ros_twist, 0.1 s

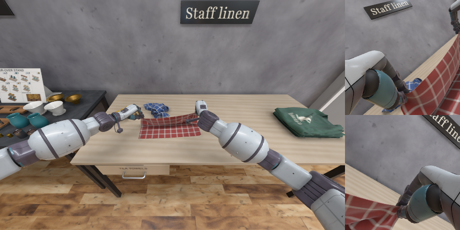R 833 -178 946, 55 -7 -83, 83 -9 55, 0, tips 21 52 154, 30 65 155, 4 60 153. L 817 223 923, 49 -34 -80, -66 46 -60, 0, tips 18 -52 153, 30 -62 155, 3 -62 154. Base. Head 0 40. Camera 199 0 1455, 76 0 -64, 0 -100 0

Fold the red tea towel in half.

right_twist: {linear: {x: 0.102, y: -0.001, z: 0.033}, angular: {x: -0.08, y: 0.01, z: 0.17}}
right_gripper: {position: 0.000}
right_thumb: {thumb_x: 0.000, thumb_y: 0.000, thumb_z: 0.000}
right_index: {index_x: 0.000, index_y: 0.000, index_z: 0.000}
right_middle: {middle_x: 0.000, middle_y: 0.000, middle_z: 0.000}
left_twist: {linear: {x: 0.067, y: -0.005, z: 0.026}, angular: {x: 0.00, y: 0.00, z: 0.00}}
left_gripper: {position: 0.000}
left_thumb: {thumb_x: 0.000, thumb_y: 0.000, thumb_z: 0.000}
left_index: {index_x: 0.000, index_y: 0.000, index_z: 0.000}
left_middle: {middle_x: 0.000, middle_y: 0.000, middle_z: 0.000}
cmd_vel: {linear: {x: 0.000, y: 0.000}, angular: {z: 0.00}}
head: {pan: 0.00, tilt: 0.00}
